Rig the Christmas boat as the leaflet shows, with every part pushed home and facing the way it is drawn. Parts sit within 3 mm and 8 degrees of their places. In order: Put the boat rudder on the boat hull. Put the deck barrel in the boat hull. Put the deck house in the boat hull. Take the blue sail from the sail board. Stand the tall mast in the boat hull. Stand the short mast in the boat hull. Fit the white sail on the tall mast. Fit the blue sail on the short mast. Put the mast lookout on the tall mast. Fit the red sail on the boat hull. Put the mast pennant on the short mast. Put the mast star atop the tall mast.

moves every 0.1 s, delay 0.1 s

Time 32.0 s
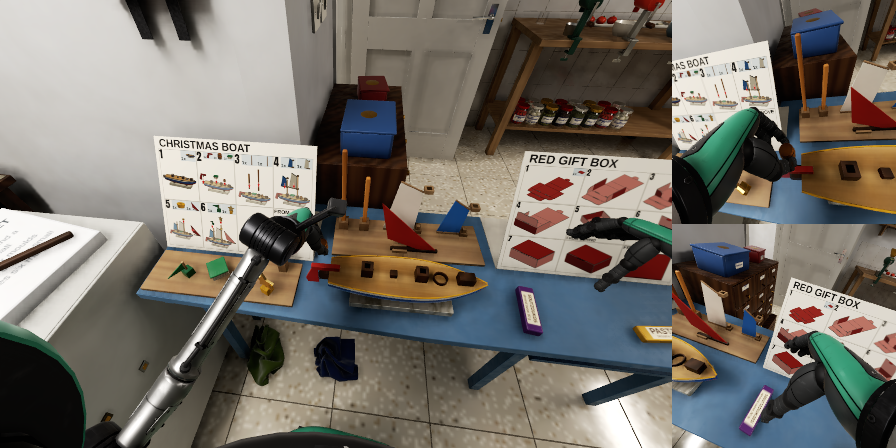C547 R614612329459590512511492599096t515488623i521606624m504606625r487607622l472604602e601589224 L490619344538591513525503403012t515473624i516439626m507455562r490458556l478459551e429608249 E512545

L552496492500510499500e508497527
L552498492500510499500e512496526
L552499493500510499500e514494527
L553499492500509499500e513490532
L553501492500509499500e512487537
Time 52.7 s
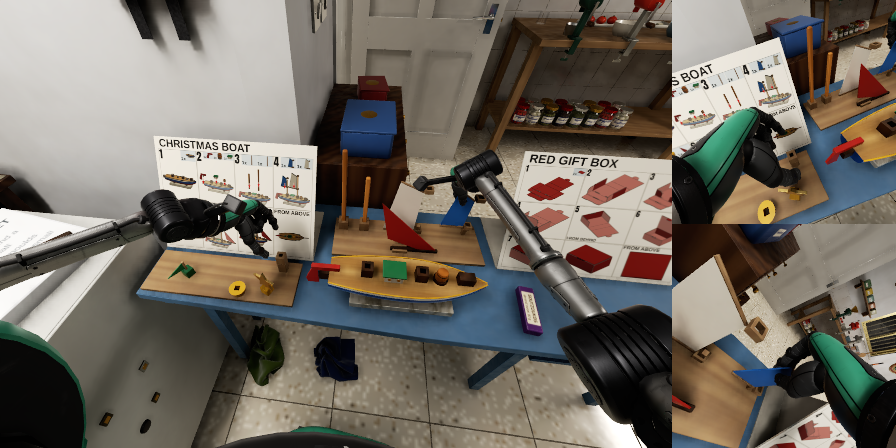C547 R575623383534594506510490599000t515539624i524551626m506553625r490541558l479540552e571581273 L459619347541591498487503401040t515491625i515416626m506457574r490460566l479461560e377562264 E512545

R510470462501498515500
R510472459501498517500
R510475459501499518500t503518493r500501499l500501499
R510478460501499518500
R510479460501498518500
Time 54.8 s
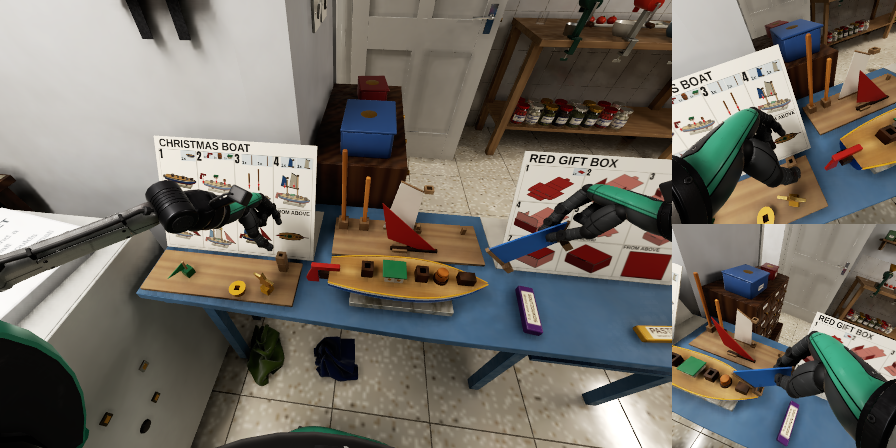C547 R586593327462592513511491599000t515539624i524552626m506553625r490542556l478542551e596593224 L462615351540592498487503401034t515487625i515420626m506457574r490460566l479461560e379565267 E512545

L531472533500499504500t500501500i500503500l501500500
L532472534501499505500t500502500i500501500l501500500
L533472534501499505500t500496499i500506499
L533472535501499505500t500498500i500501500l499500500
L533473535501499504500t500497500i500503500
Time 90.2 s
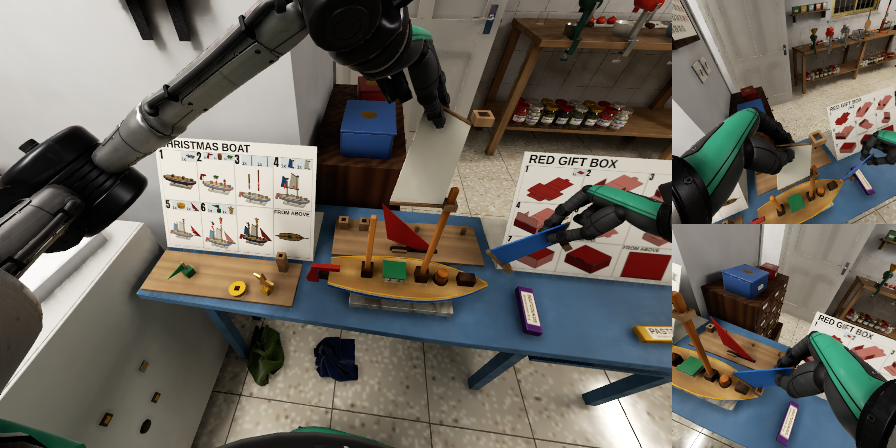C547 R586593327462591513511491599000t515539624i523551626m505553625r490543556l478542551e596593224 L527548337552585504484514402000t517461624i524448625m508450625r490457556l478458551e424552311 E512545

L500543500e487518491
L499538499500501500500
L499532499
L500522500
L500516500
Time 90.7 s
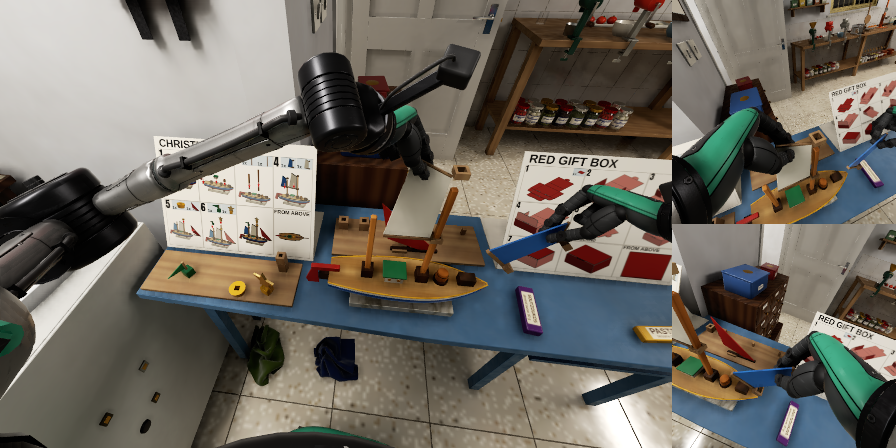C547 R586593327462591513511491599000t515539624i523551626m505553625r490543556l478542551e596593224 L527568337552585503484514402000t517461624i524448625m508450625r490457556l478458551e418562306 E512545

L500509500
L500504500
hold
hold
hold
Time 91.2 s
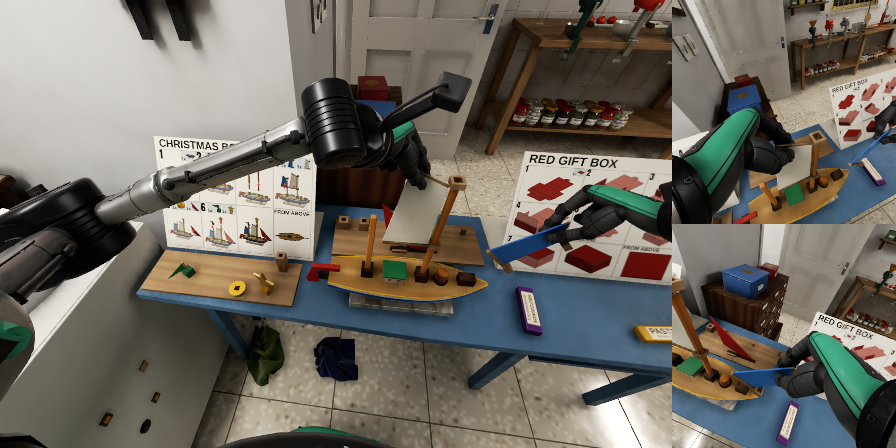C547 R586593327462592513511491599000t515539624i523551626m505553625r490543556l478542551e596593224 L527571337552585503484514402000t517461624i524448625m508450625r490457556l478458551e417564305 E512545

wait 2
L500502499501500500500
L500505499
L500506500
L500507500
L499511500
L499516500
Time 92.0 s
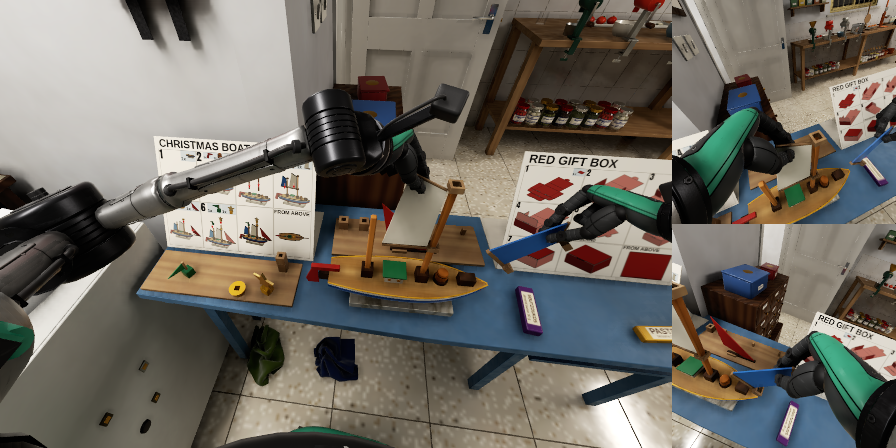C547 R586593327462591513511491599000t515539624i523551626m505553625r490543556l478542551e596593224 L527574337552585504484515402000t517461624i524448625m508450625r490457556l478458551e417565304 E512545

L500521499
L500525499e496507494
L500525500
L500523500
L500518500m497511494
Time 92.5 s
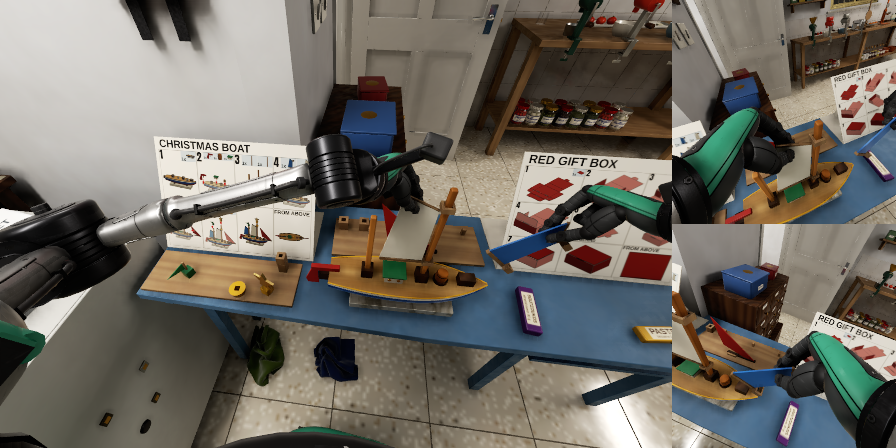C547 R586593327462592513511491599000t515539624i523551626m505553625r490543556l478542551e596593224 L527586337552585504484515402000t517461624i524448625m508450625r490457556l478458551e415569301 E512545

L499513500
L499510500
L500507500
L500504499
L500501499
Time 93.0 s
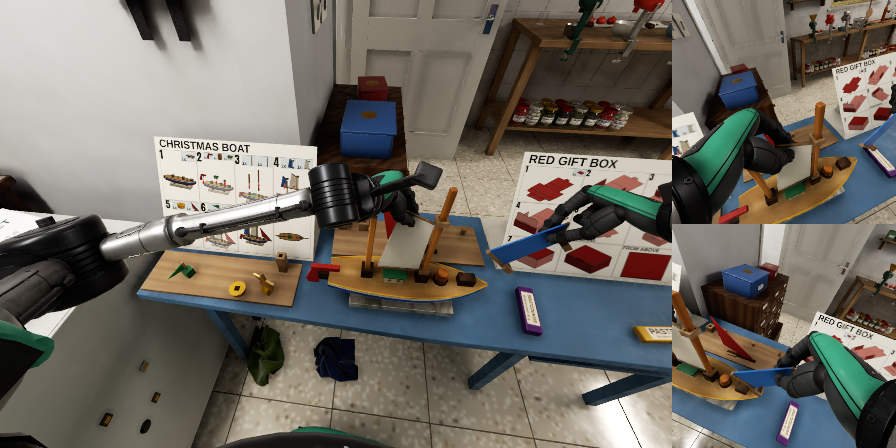C547 R586593327462591513511491599000t515539624i523551626m505553625r490543556l478542551e596593224 L527593337552585504484515402000t517461624i524448625m508450625r490457556l478458551e414572299 E512545

L500500500500500501500
hold
hold
L500501500t500486495i498505498m497509495
L500502499t500495499i499502500m499503499
Lt500501500i500499500m501500500
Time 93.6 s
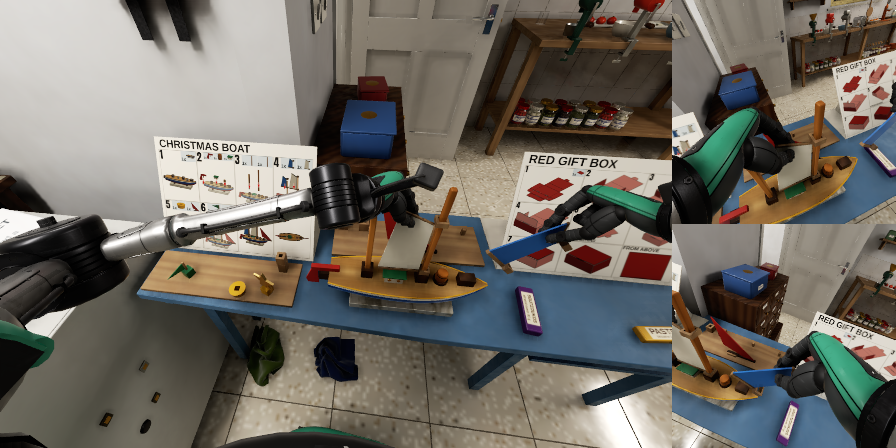C547 R586593327462591513511491599000t515539624i523551626m505553625r490543556l478542551e596593224 L527593337552586504483515402000t517461624i524447625m508450625r490457556l478458551e414572299 E512545

R499499501 Lt500501500m501499500
R495496507500500499500 Lt500502499i500498499m500498499
R488492513500501497500 Lt500502500i500497500m500497500
R479489519499501495500 Lt500505500i501492500m501493500r500501501l500501501
R470487524499501493500 L500498501t499511500i500489500m500486500r500502504l500500503
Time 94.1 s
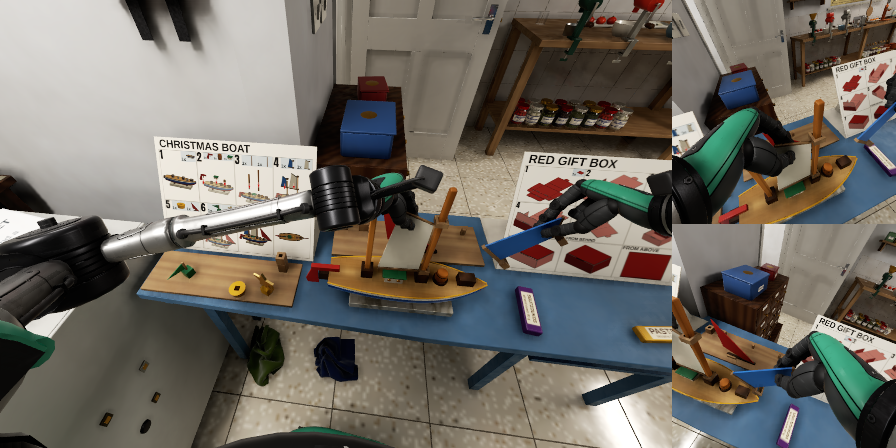C547 R583592330464592513511490599000t515539624i523551626m505553625r490543556l478542551e596592228 L527594337551586504483514402004t517464624i524445625m509447625r490457556l478458551e414573299 E512545

R463485527500501490500 L500489501t498515500i500485500m499484500l500501504
R458483527500502489500 L498480500t498518500i499484500m498482500r500501507l501503504
R455483525499502488500 L488478499500500501500t499518500i499483500m498483500l501503504
R453483521499502487500 L476483500500499502500t500513500i499487500m498486500r500500504l501501504e480485499
R451483517499502486500 L464498500500499503500t500506500m499492500r500500502
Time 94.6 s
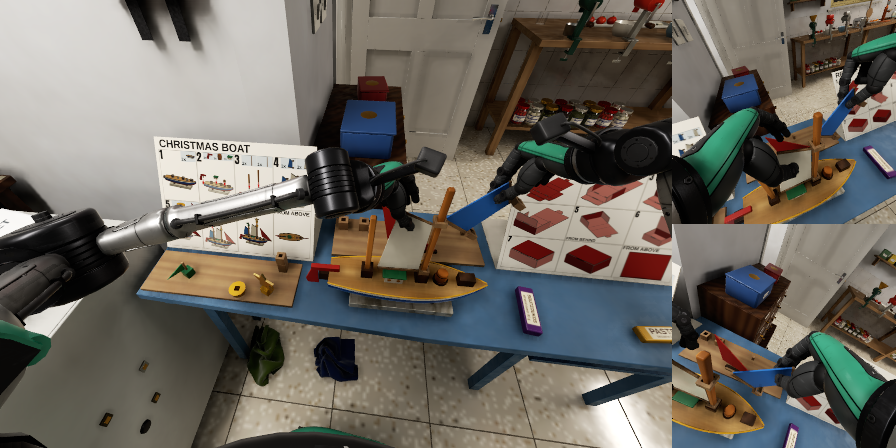C547 R564584344482598512512490599000t515539624i523551626m505553625r490543556l478542551e593587249 L525587337551586504484514402048t515486624i524423625m507423625r490460564l479461556e413570300 E512545

R449483513499502486500 L455514500499499504500t500501500i500497500
R448483508499502486500 L452522500499499505500l500500501
R448484504499502486500 L453525500499499506500
R448485500499502486500 L454527500499498506500
R448485496499502487500e471471532 L454527500499498506500
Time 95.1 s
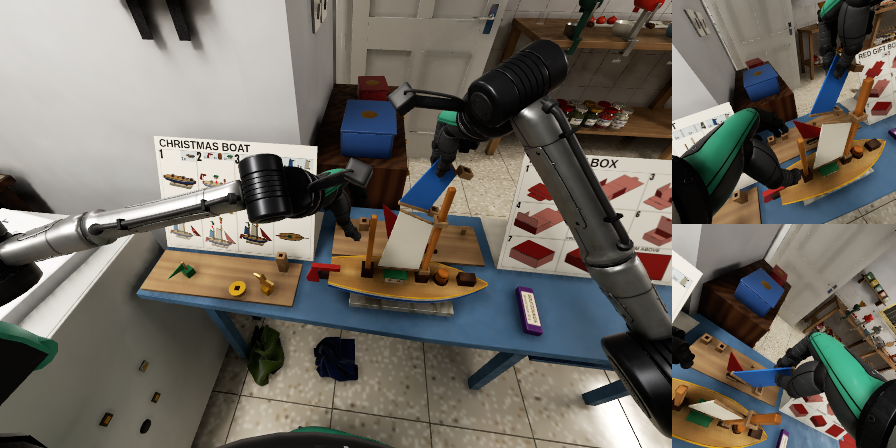C547 R537575350508599510513489599000t515539624i523551626m505553625r490543556l478542551e579578272 L502594337544590504485512402062t515491624i523415625m506415625r490460566l479461559e394564290 E512545

R448486491499502488500e477461530 L455527500499498507500
R451487488499502488500e478457527 L455528500499498507500
R454489485499501490500t502517493i497489495m500491495e481451524 L455529500499498507500
R461491484499501493500e487443520 L455529501499498507500
R473494486499501495500e491452512 L456529501500498507500
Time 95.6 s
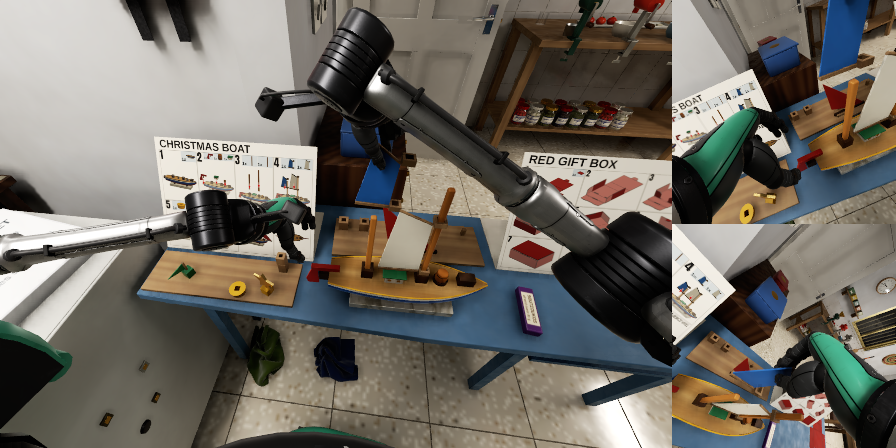C547 R511568346531595508514487598000t515539624i523551626m506553625r490543556l478542551e565558287 L477610337533594504488509401062t515491624i524415625m506415625r490460566l479461560e380555276 E512545

R483497489499501497500e491468506 L457530500500498507500
R490498493e494482503 L458530500499498506500
R496500497e498493501 L457531500499498506500
R498500499 L457531500499498506500
L459532500499498505500
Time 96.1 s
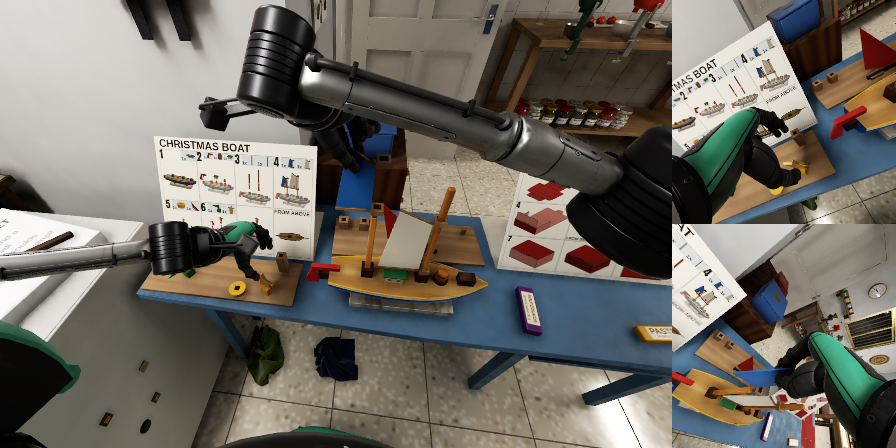C547 R502566341537593506515487598000t514539624i522551625m506552625r490543556l478542551e561541291 L452627338521598504490506401062t515491624i524415625m506415625r490460566l479461560e374547267 E512545

L463534500500498505500
L469533500500499504500
L483529500
L495522500
L500513500
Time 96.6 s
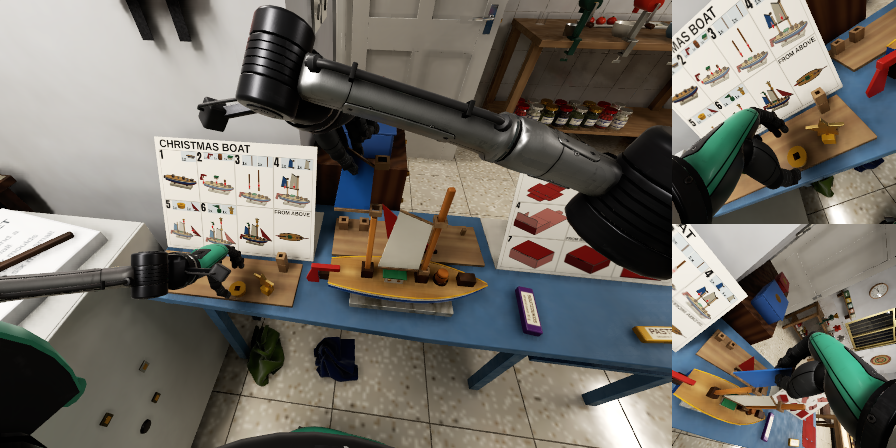C547 R501566340537593506515487598000t514539624i522551625m506552625r490543556l478542551e561542291 L434644338514599504492505400062t515491624i524415625m506415625r490460566l479461560e374548266 E512545

L501506500
L500502500
R500499500500500499500
hold
hold
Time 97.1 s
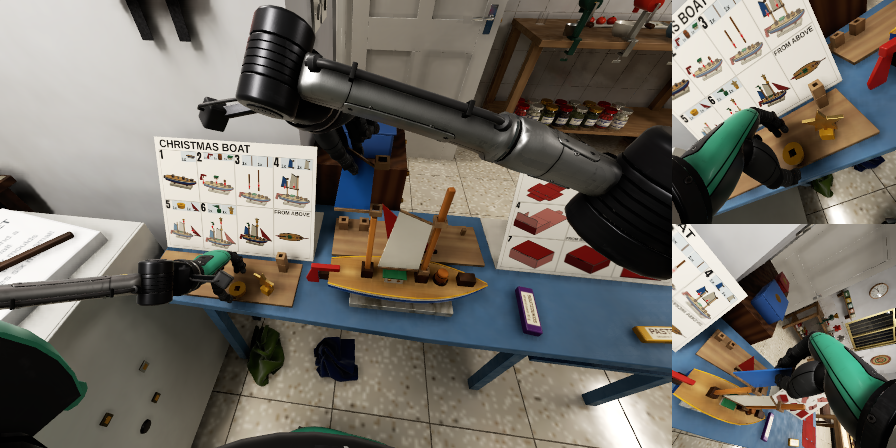C547 R501566341537593506515487598000t514539624i522551625m506552625r490543556l478542551e561541291 L434648338514599504492505400062t515491624i524415625m506415625r490460566l479461560e374551266 E512545

R500500499
R499502499
R499504499e502496500
R499504499e502493500
R499504499t502518493i499490496m499492496e502493500
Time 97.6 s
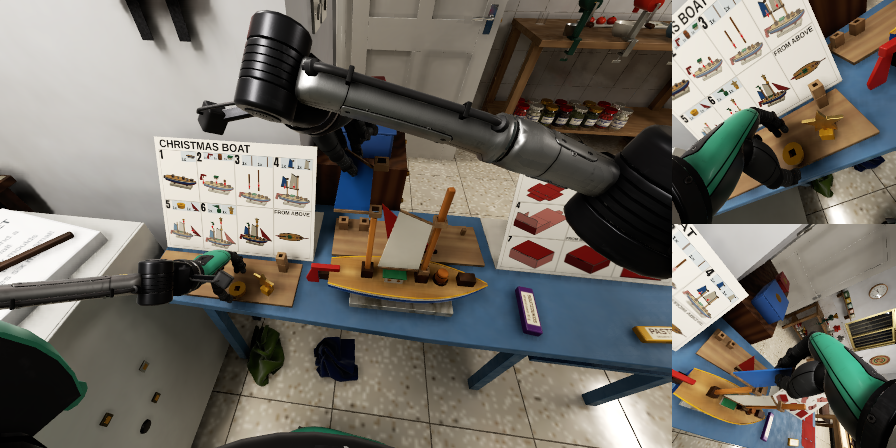C547 R501567340537593506515487598000t514539624i522551625m506552625r490543556l478542551e561541291 L434648338514599504492505400062t515491624i524415625m506415625r490460566l479461560e374551266 E512545

R499504499e502494500
R500505500e502495500
R501504500e501495500
R501504500e501495500
hold
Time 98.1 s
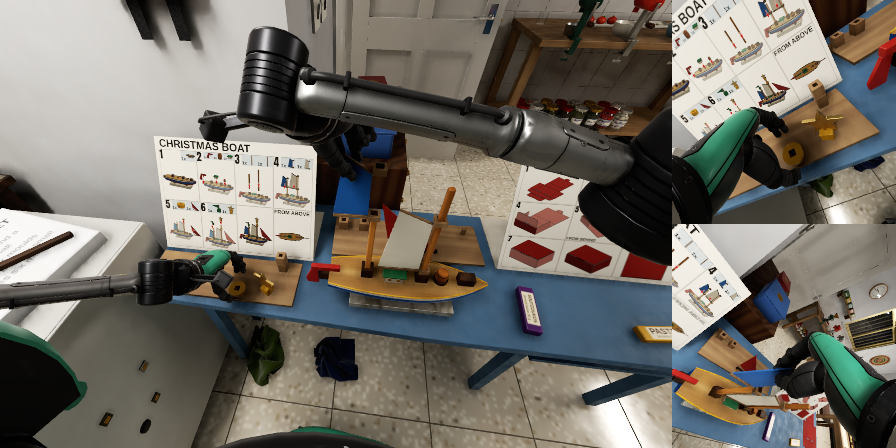C547 R501569340537593506515487598000t514539624i524550625m505552625r490543556l478542551e561537291 L434648338514599504492505400062t515491624i524415625m506415625r490460566l479461560e374551266 E512545

hold
hold
hold
R500509500e501498500
R500520500e501495500
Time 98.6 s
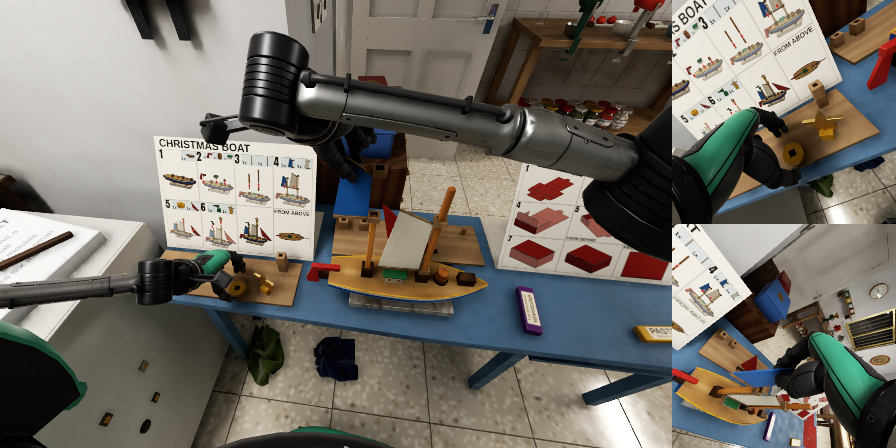C547 R501571340537593506515487598000t514539624i524550625m505552625r490543556l478542551e562537291 L434648338514599504492505400062t515491624i524415625m506415625r490460566l479461560e374551266 E512545

R500528500501500500500e503494499
R501532500e500500500
R501531500e500507500
R500528500
R500519500
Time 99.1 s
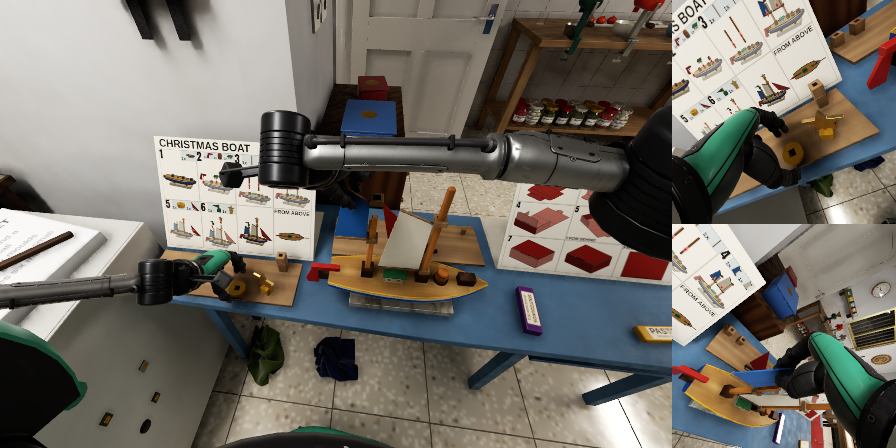C547 R501587340538592507515487598000t514539624i524550625m505552625r490543556l478542551e562537291 L434648338514599504492505400062t515491624i524415625m506415625r490460566l479461560e374551266 E512545

R500514500
R500508500500501500500
R500504499
hold
hold
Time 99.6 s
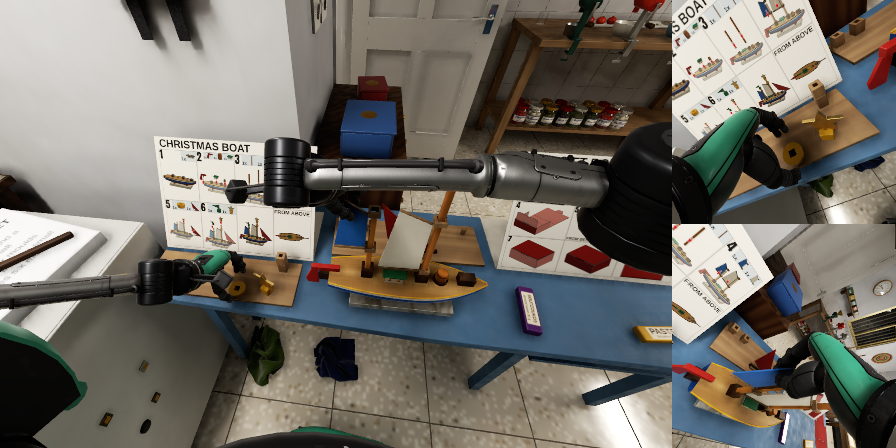C547 R501592340538592507516487598000t514539624i524550625m505552625r490543556l478542551e561540291 L434648338514599504492505400062t515491624i524415625m506415625r490460566l479461560e374551266 E512545

hold
R500502500
R500505500
R500506500
R500506500
R500510500
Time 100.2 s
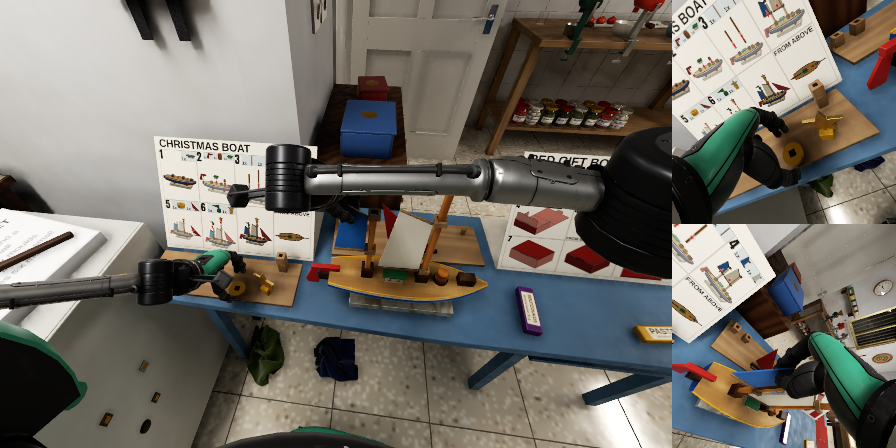C547 R501594340538592507515487598000t514539624i524550625m505552625r490543556l478542551e561541291 L434648338514599504492505400062t515491624i524415625m506415625r490460566l479461560e374551266 E512545

R500515500
R501519500
R501520500t503518493i497490495
R500518500e497504500
R500514500e498503500
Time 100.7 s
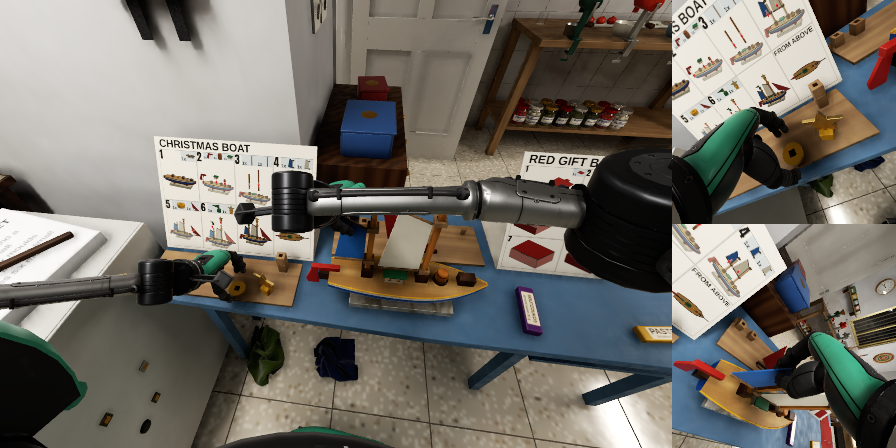C547 R501604340538592506516487598000t515539624i523550625m505552625r490543556l478542551e561546291 L434648338514599504492505400062t515491624i524415625m506415625r490460566l479461560e374551266 E512545

R500509500
R500507499
R500504500
hold
hold
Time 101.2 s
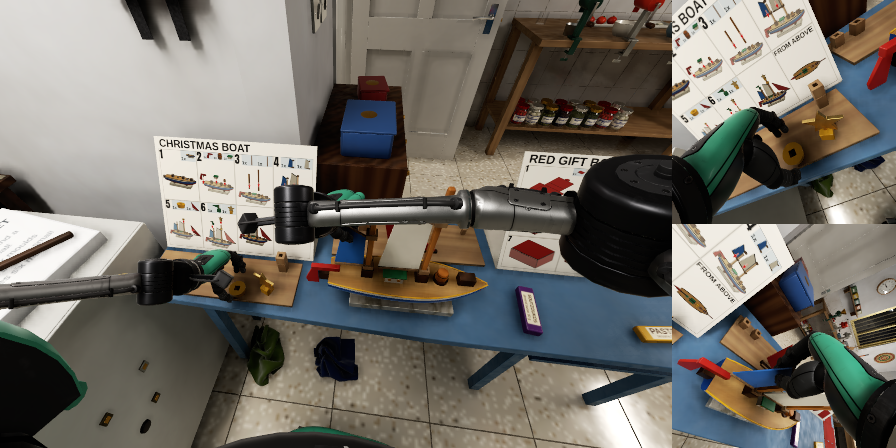C547 R501608340538592507515487598000t515539624i523551625m505552625r490543556l478542551e560547291 L434648338514599504492505400062t515491624i524415625m506415625r490460566l479461560e374551266 E512545

R500501499t502514495i498492497m500494497 L500507500500499500500t500496500i500502500m500503500
Rt501505499i499497499m500498499 L501513500t500494500i500505500m500505500
R501502500t500499500i500501500m500501500 L501513500500499500500m500505500
Rt500499500i500501500m500501500 L500510500500499500500t500496500i500505500m500505500
R501501500t500498500i500502500m500502500 Lt500496500i500505500m500505500
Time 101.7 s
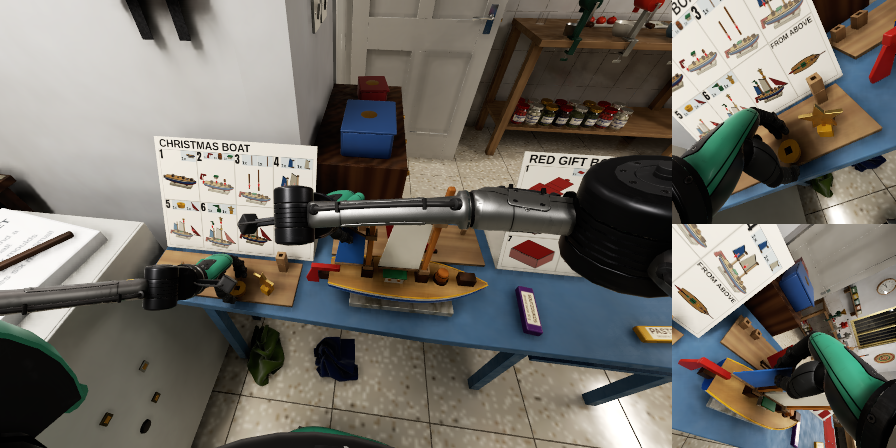C547 R501608340538592507515487598001t514537624i523552625m506554625r490543556l478542551e560547290 L434653338514599504494505400052t515486624i523420625m506420625r490460566l479461560e375554267 E512545

Rt500498500i500502500m500502500 Lt500496500i500505500m500505500
Rt500494500i500507500m500506500r500499502l500499501 Lt500496500i500505500m500505500
Rt501493500i500510500m500508500 Lt500496500i500505500m500505500
Rt501496500m500507500r500500505l501498505 L500500500t500496500i500505500m500505500
Rr500499504l501499504 Lt500496500i500505500m500505500
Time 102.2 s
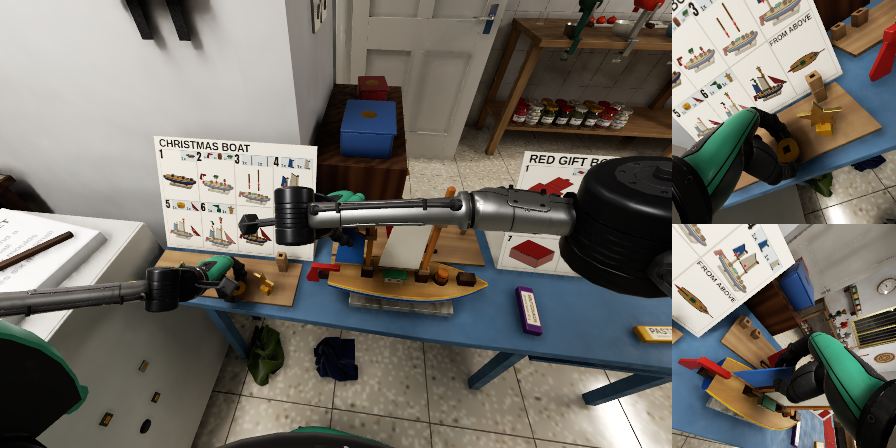C547 R501608340538592507515487598015t515530624i523561625m506561625r490542557l478541552e560547290 L434653338514599504494505400038t515480624i523428626m506428625r490460566l479461560e375555267 E512545

Rr500499507 Lt500496500i500505500m500505500
Ri500501500m501501500l500500502 Lt500496500i500505500m500505500
Rr500499503 Lt500501500i500503500m500500499
Rr500500502l500500502 Lt500495499i500502499m500502499
R500498500t500497500i500503500m500503500 L500498500t501488497i499504498m500504498r500500497l500500498
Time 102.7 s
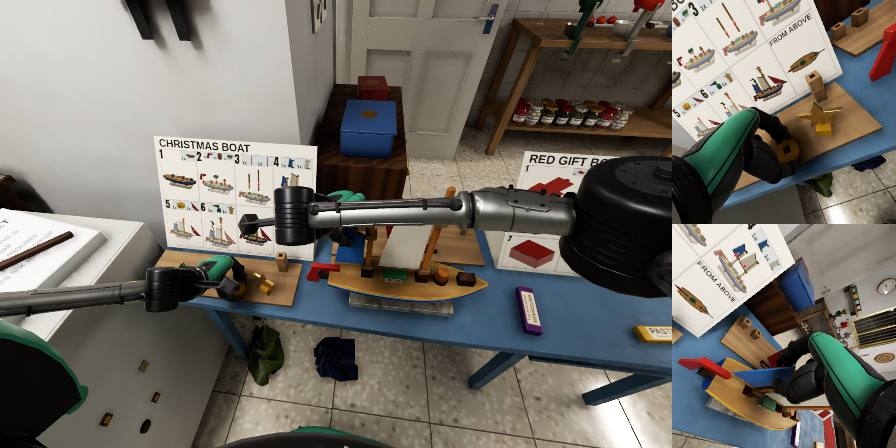C547 R501608340538592507515487598019t515530624i523564625m507564625r490540565l478540557e560547290 L434653338514599504494505400032t515479625i524433626m506432625r490460566l479461560e375555267 E512545

R500490500t500494500i500506500m500505500l500500502 L500490500t501486497i499505498m500505498l501500497
R500479500i500505500 L500480500t501490498i499504499m500504499r500500497
R502468500500500501500 L502468500r500500497l501499497
R505459502500500503500e511479500 L505459500r500500497
R516456507500499504500 L512454500i500505499m500505498r500500497l500500498
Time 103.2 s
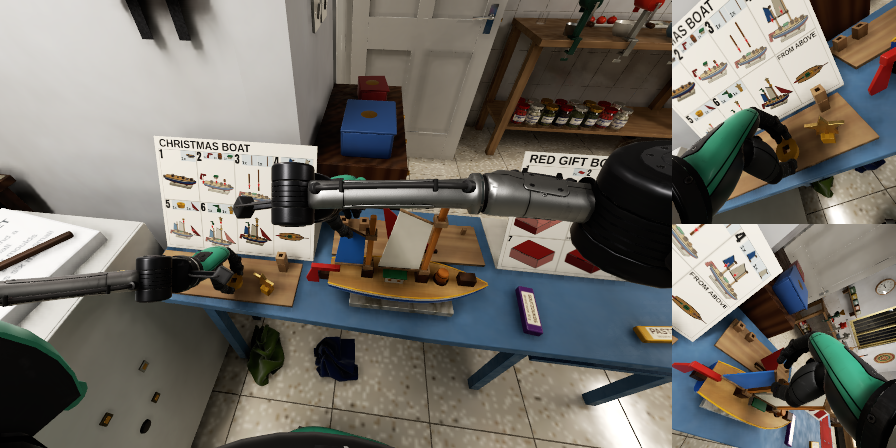C547 R502598340536593507516487598029t515524624i523569625m507569625r490541566l478540559e562544291 L435643338514599504494505400029t515476624i523433625m506432625r490460561l479460556e374549266 E512545

R527458511500499506500 L520453499t501489498i500506499m500506498r500500497l500500498
R539466514500499507500 L527454499500501500500t501487497l500500498
R547474515500499508500 L532457500i499507498m499506498r500499498l500499498
R551482513500498509500e550496476 L536460500t501486497m499507498
R553488511501498509500e550498471 L538462499r499499499l500499499
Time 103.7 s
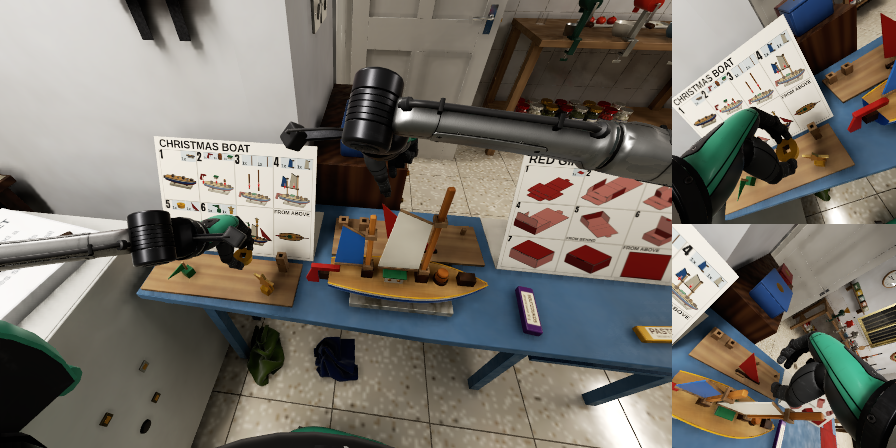C547 R520579347524597508515488598030t515524624i523569625m507569625r490541566l478540559e580536285 L448619338514599504493505400029t515476624i524434625m506433625r491459558l479460552e372543265 E512545

R555493508501499510500e547502467 L540464499500501499500r499499499l500499499e511515521
R556498505500499510500e544506463 L542466499e515518527
R556501502500499510500e541507459 L543467499500501500500
R556504499501498511500e537508456 L544469499r500498499
R556507495501498511500e533508453 L545470499
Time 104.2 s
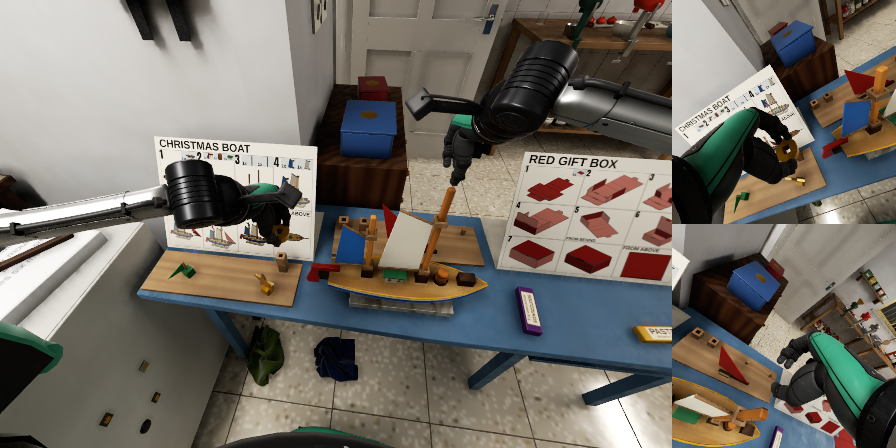C547 R549578350505599509514490598030t515524624i523569625m507569625r490541566l478540559e605538267 L470600337514599504492505400029t515476624i524434625m506433625r490458556l478459551e379552277 E512545

R555510492501499511500e527507454 L545472499t501488498i499506499m500506499
R554512490501499510500e523504453 L546472499500501500500t501486497m500506498
R553516487500498510500 L546473499t501488498
R551517485500498511500 L547474499500501499500t501490498i499505499m500505498
R549519483501499511500 L548475499e550497529
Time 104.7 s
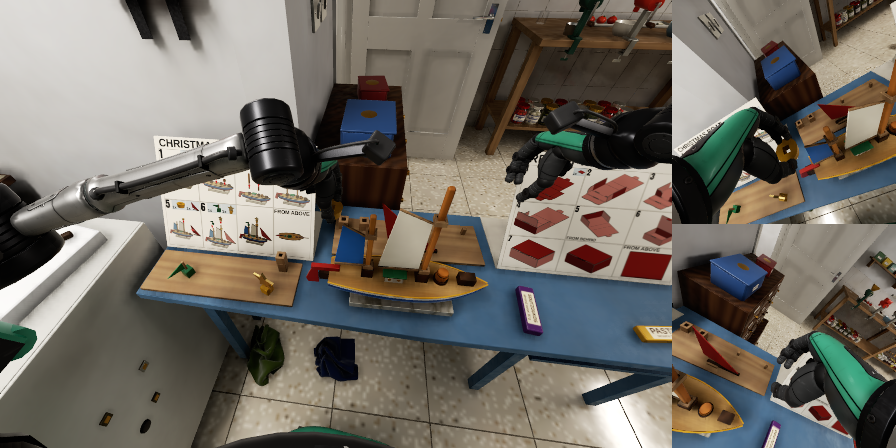C547 R578584345485598510513492599030t515524624i523569625m507569625r490541566l478540559e619540242 L495584337514599504491505401029t515477624i524434625m506433625r490457556l478458551e401560298 E512545

R547522480501499510500 L548476498
R545525478501499509500 L548477498500501500500
R542530477500499509500 L549479498
R538532478500499508500 L549480499
R531535480501499507500 L546483499t501488498i499506499
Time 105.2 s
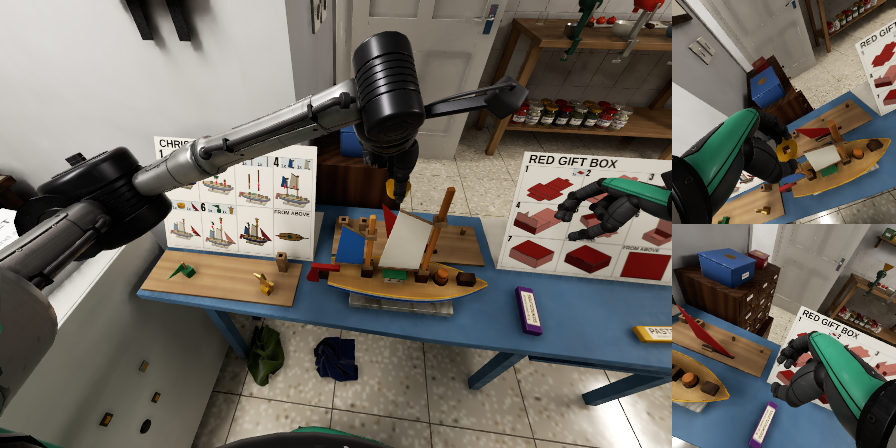C547 R602598334467594511512493599030t515524624i523569625m507569625r490541566l478540559e623541223 L522572336514599503490505401029t515477624i524434625m506433625r490457556l478458551e430557311 E512545

R524537482501499506500 L541486499t501487497i499507498m500506498e540486504
R514532488500499504500 L531492499501501499500t501485497e526483503
R506523494500499503500 L521497500e513482503
R501514498 L511500500e506487502
R500506500 L504500500e502491501
